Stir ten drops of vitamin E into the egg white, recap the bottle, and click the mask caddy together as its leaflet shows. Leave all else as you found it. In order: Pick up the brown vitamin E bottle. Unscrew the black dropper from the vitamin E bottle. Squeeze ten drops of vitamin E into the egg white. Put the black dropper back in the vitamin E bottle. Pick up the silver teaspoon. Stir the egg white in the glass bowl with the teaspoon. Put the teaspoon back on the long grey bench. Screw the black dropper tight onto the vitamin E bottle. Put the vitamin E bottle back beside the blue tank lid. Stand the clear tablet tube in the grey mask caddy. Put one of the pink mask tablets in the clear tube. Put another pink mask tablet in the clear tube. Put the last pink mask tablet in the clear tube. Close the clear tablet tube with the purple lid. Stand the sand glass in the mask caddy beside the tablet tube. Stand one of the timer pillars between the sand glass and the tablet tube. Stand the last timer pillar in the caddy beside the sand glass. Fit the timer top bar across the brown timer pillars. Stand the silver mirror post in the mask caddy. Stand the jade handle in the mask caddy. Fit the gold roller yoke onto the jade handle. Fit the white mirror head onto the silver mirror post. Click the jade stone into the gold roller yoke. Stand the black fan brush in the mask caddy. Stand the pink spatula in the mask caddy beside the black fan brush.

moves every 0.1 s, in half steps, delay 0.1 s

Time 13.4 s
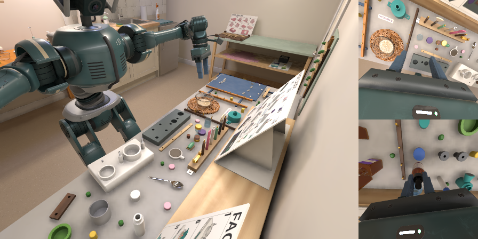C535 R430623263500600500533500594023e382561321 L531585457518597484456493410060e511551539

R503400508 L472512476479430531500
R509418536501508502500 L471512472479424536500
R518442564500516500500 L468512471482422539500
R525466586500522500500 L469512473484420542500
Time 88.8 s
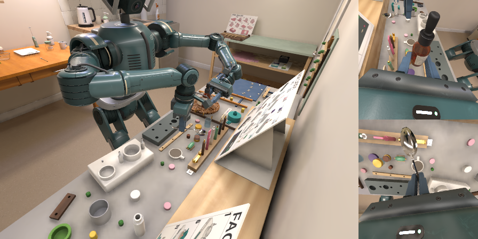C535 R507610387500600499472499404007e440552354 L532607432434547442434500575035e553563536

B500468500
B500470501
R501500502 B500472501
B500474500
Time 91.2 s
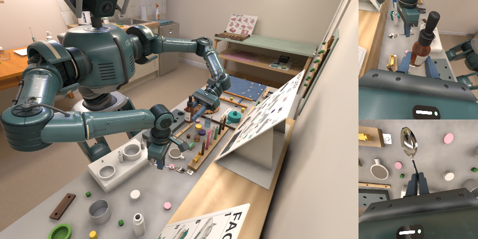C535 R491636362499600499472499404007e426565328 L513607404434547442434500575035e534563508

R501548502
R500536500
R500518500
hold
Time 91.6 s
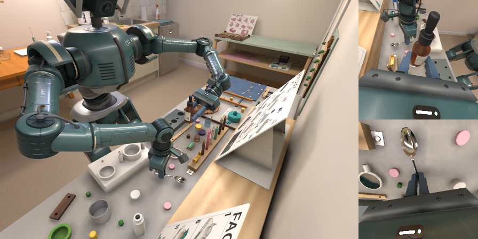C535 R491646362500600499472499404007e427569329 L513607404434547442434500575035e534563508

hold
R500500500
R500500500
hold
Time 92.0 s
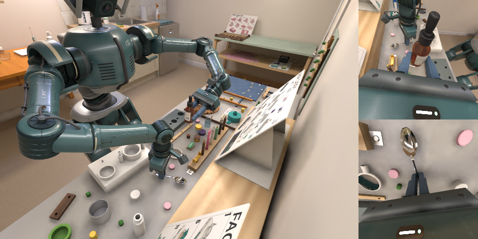C535 R491646362500600499472499404007e427570329 L513607404434547442434500575035e534563508

hold
hold
R502502499
R502506499
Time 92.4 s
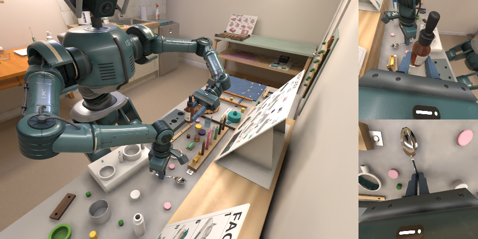C535 R491646362500600499472499404007e427570329 L513607404434547442434500575035e534563508

R500510500
R500512500
R500510500
R500506500
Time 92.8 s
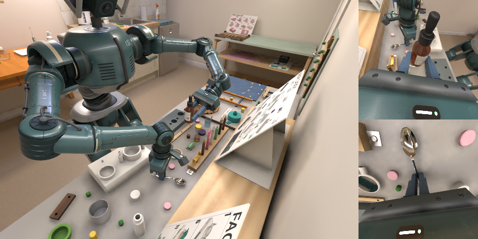C535 R491648362500600499472499404007e427571329 L513607404434547442434500575035e534563508

R500500500
hold
hold
hold
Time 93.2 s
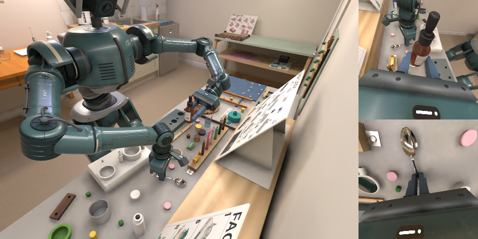C535 R491649362500600499472499404007e427571329 L513607404434547442434500575035e534563508

hold
hold
R499500498500500500514 L488500501
R499498498 L474502502
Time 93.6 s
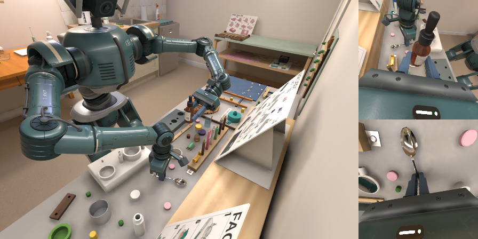C535 R491649362500600499472499404007e427571329 L513607404434547442434500575035e534563508

R500486500 L452504503
R500466500 L434504505
R500440500 L419504506
R500418500 L415504507
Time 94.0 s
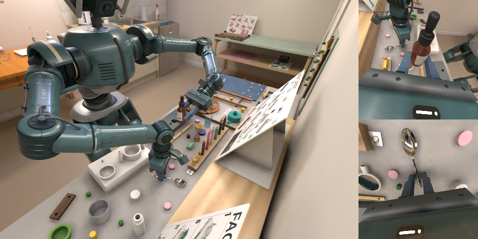C535 R491645362500600499472499404021e427569329 L503608405434547442434500575035e533563510

R500404500 L418504507
R500400503500498500521 L426504506
R498400514500494500500 L445504504
R496406528501490502500 L467502503
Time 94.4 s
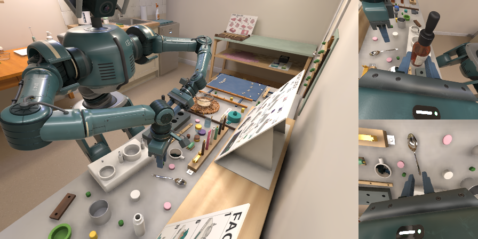C535 R491625362500600499473499404026e425560327 L485609406434547442434500575035e533562510

R492416546501480502500 L484500502
R489424561500472500500e521460514
R486428568500470500500e523456517
R486428571501470502500
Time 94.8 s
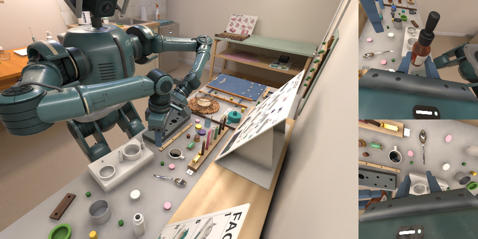C535 R489603374500600499489499401042e428548330 L480609407434547442434500575035e534562510

R486428571501470502500
R486430571500470500500
R487432572500470500500
R486438574501470502500
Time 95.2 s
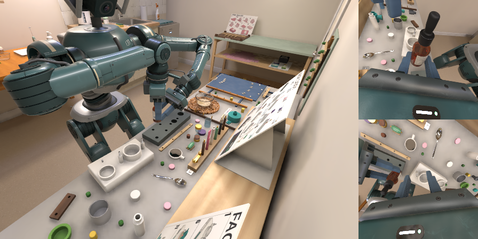C535 R486589388500600499510499400042e434542334 L480609407434547442434500575035e534562509

R486454574503470500500
R486472571502470499500
R490494550500478500500
R495512526500488500500
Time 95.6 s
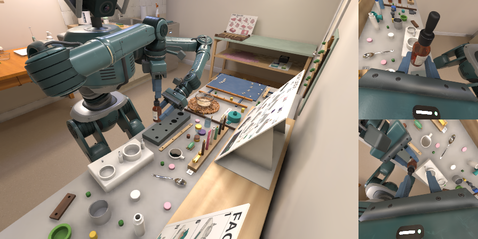C535 R483579404500600500533500406042e441536342 L480609407434547442434500575035e534562509

R497512510
hold
hold
hold
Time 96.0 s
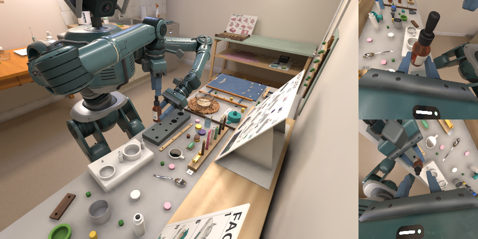C535 R482581407500600500538500407042e444536344 L480609407434547442434500575035e534562509

hold
R503516500501500502493e500502500
R502534503
R501546502
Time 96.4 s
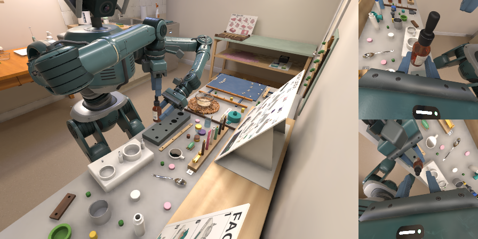C535 R482582408500600500538500407036e443537344 L480609407434547442434500575035e534562510

R500552500
R500548500
R498538501
R500520503
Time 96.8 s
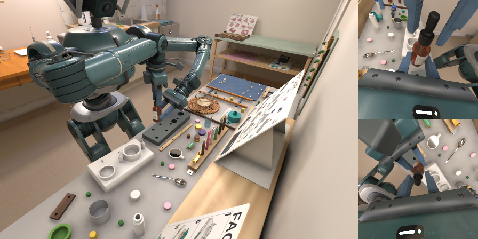C535 R483594408499600500538501407035e445543342 L480609407434547442434500575035e534562510

R500506500
hold
R500500500500500500465
hold
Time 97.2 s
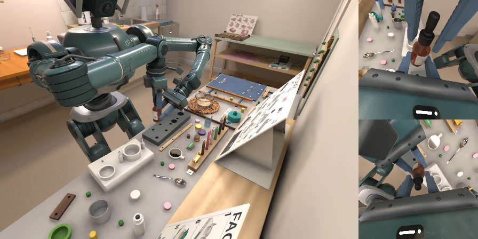C535 R483595408500600500538501407035e445543342 L480609407434547442434500575035e534562510

hold
hold
hold
hold
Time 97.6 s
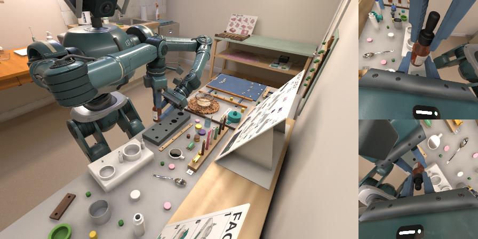C535 R483595408500600500538501407023e445543342 L480609407434547442434500575035e534562510

R500500500500546500500
R500500500500592500500e494478502
R500500500498604501500
R500500500498604501500
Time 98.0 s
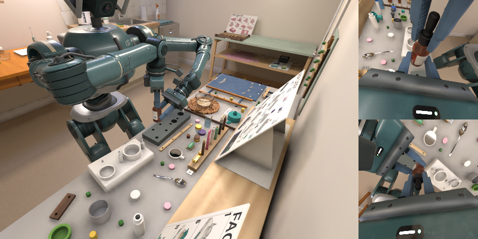C535 R483595408500600501504501400023e444541343 L480609407433547442434500575035e534562510

R498500501498606501500
R498500501500608503500
R498500501501606502500e494476505
R498500501501606502500
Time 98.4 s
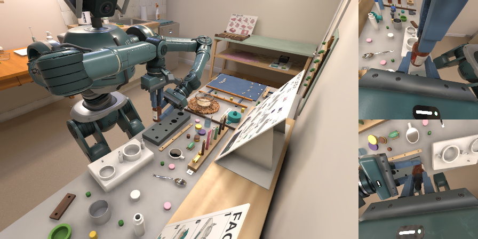C535 R483595408500600500430500428023e443537343 L480609407433546442434500575035e534562510

R500500503501606502500
R500500503500606503500e496474508
R500500503501604502500
R500500503501606502500
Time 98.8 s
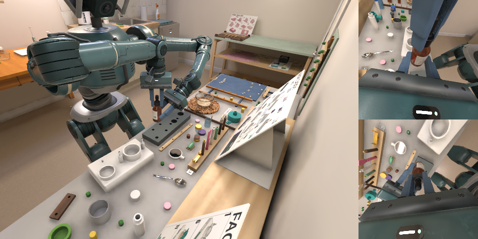C535 R483595408500600499400500501023e442531345 L480609407433547442434499575035e534562510

R500500503502606503500e493474510
R500500503502608503500
R500500503501606502500
R500500503501606502500
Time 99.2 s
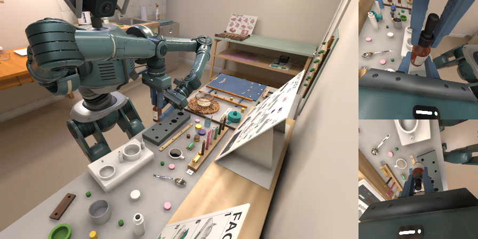C535 R483596408500600499440501580023e440523348 L480609407433547442434498575035e534562510

R500500503504606502500e491470514
R500500503504608502500
R500500503503608500500
R500500503503606500500
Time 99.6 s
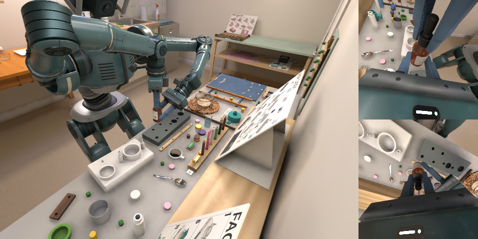C535 R482596408500600499507501600023e439518351 L480609407433547443434498575035e534561509

R501500502504606502500
R501500502504606502500
R501500502503606500500e487466530 L500500500494500499500
R500500503503606500500
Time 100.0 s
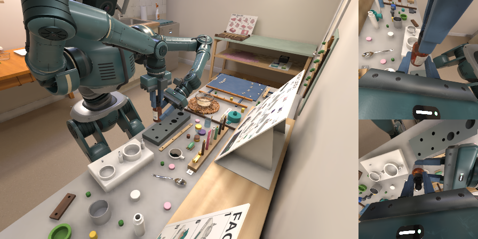C535 R483596408500600499578501563023e437511356 L480609407434548443434499575035e534561509

R498500501501606502500
R500500500501598502500
R500500500501560502500
R498500501501522502510 L500498500
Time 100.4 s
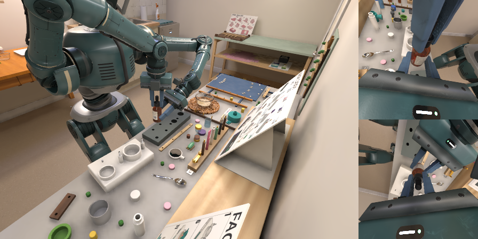C535 R483596408500600500599500489023e434503364 L480609407434547442434499575035e534562509

R497500500503502500509
hold
hold
R500500500500494500500
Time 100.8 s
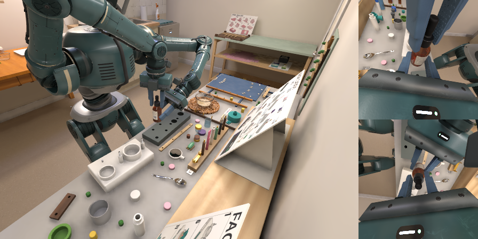C535 R482596408500600500598500480032e434503365 L480609407434547442434501575035e534562510

R500500500500458500500
R500500500500418500500
R502500499502402499500
R502500499502400499500
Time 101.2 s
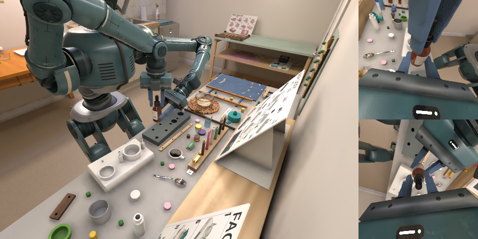C535 R482596408500600500599500512032e435506361 L480609407434547442434501575035e534562510

R500500500500398500500
R500500500500398500500
R500500500502400499500e507528477
R499500498502400499500
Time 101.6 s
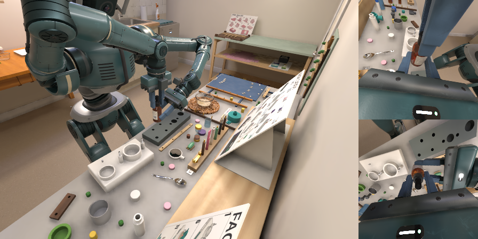C535 R483596408499600500562500578032e438514354 L480609407434547442434501575035e534562510

R500500500502398499500
R500500500502398499500 L500500500501500502500
R500500500502400499500
R500500500502400499500e508526487
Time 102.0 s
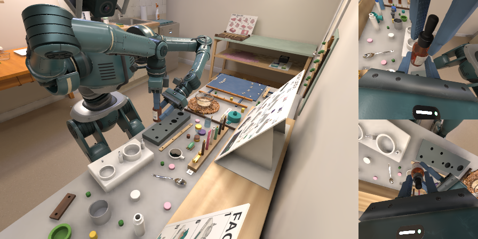C535 R483596408499600501489499599032e439521349 L480609407434547442434500575035e534562510

R502500499502400499500
R500500500500400500500
R500502500500398500500
R500502500502398499500e506524491
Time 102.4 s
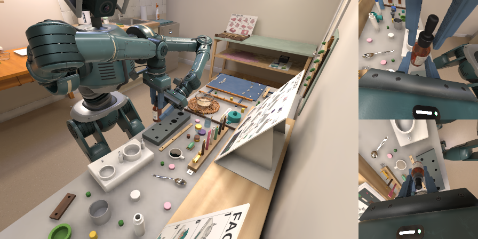C535 R483596408499600500423499564032e441527346 L480609407433547442434500575035e534562510

R500500500502400499500
R500500500502406499500
R500500500500442500500
R500500500500480500500
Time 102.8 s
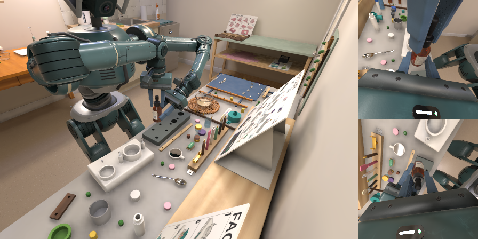C535 R483596408500600501400500493032e442533344 L480609407433547442434500575035e534562510

hold
hold
R500500500500502500469
hold
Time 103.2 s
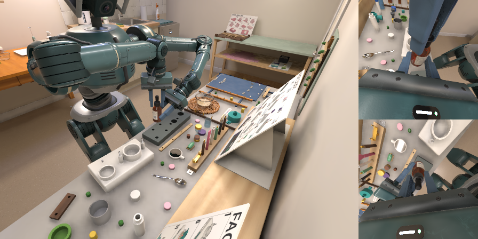C535 R483596408500600501401500484032e443533344 L480609407433547442434500575035e534562510

hold
hold
hold
hold
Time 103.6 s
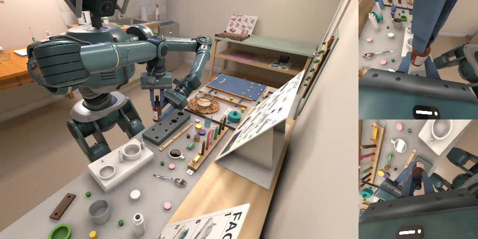C535 R483596408500600501401500485023e443533344 L480609407433547442434500575035e534562510

R500500500500538500500
R500500500498576501500e495478506
R500500500498590501500
R498500501498590501500
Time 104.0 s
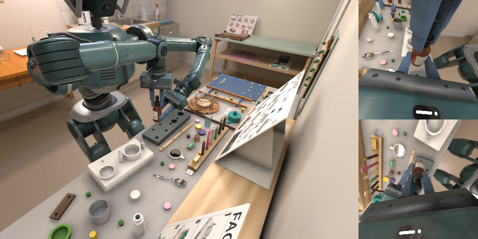C535 R483596408500600500401500514023e442531345 L480609407433546442434499575035e534562510

R498500501501590502500 L500500500499500496500
R498500501501590502500e493474510
R498500501500590503500
R498500501501590504500 L502500499496500495500
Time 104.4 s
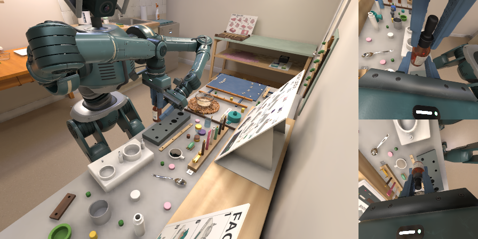C535 R483596408501600500432501574023e441526347 L480609407433547442434499575035e534562510

R500500500502592503500
R500500500504592502500e491476512 L502500499
R500500503504590502500
R498500504502586503500 L500500500495500496500
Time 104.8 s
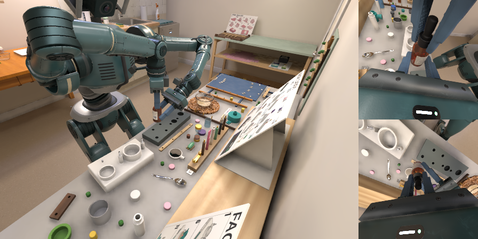C535 R483596407501600499495501600023e439520350 L480609407434548442434499575035e534561509

R500500503504570502500
R500500500504552502500
R498498501504544502500
R498498501503544500500 L500498500496500501500
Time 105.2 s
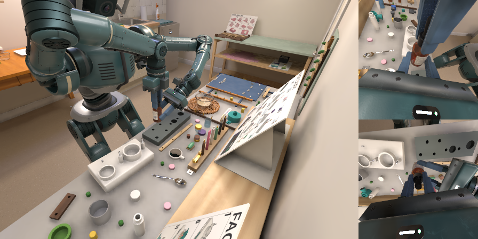C535 R483596408500600499547501588023e438515353 L480609407434548442434500575035e534561509

R500500503503544500500 L500500500
R501500502503540500500
R500498500503530500500e493488508
R500498500503520500500
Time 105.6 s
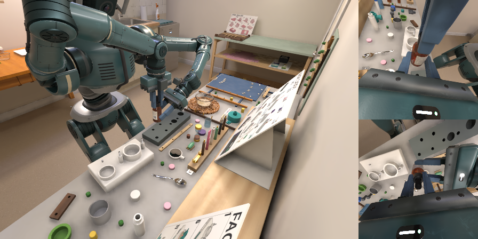C535 R483596408500600499573501568023e438513355 L480609407433547442435500576035e534562510

R500500500500492500500 L500500500496500498500
hold
hold
hold
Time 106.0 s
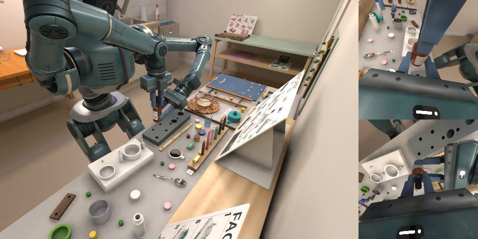C535 R483596408500600498574501567023e437511356 L480609407434547442434501575035e534562510

hold
R500500500501504502500
R500500500501508502500
R500500500502512499500
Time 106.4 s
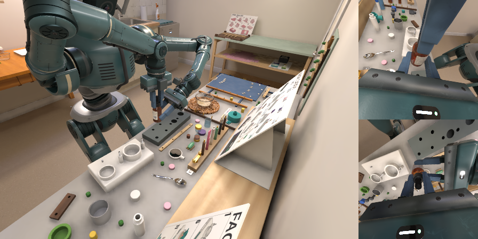C535 R483596408500600498575501566023e438511357 L480609407434547442435501576035e534562510

R500500500502512499500 L500500500503500500519
hold
R500500500501504502500
hold
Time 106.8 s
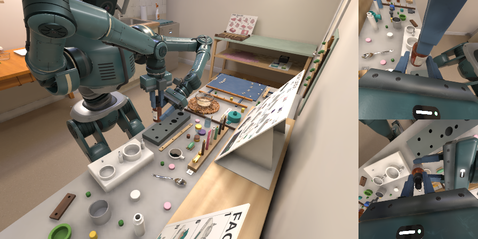C535 R483596408500600499579501561023e437511357 L480609407433548443435500576049e534562509

L501498502
L509494508
L519486518
L532476529497498500500
